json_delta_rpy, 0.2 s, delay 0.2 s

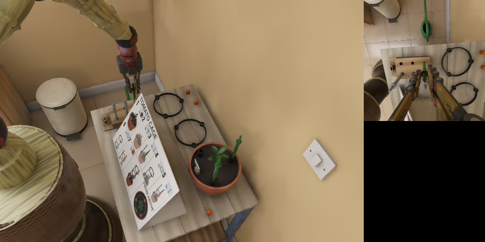R 576 96 865, 0 0 -100, 91 -42 0, 16. Base. Camera 104 -633 1838, 42 39 -82, 72 -70 4

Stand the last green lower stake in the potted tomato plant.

{"arm": {"position": {"x": -0.2, "y": 0.2, "z": 16.3}, "rotation": {"roll": 0.4, "pitch": 0.0, "yaw": 0.0}, "grip": 0.00}}
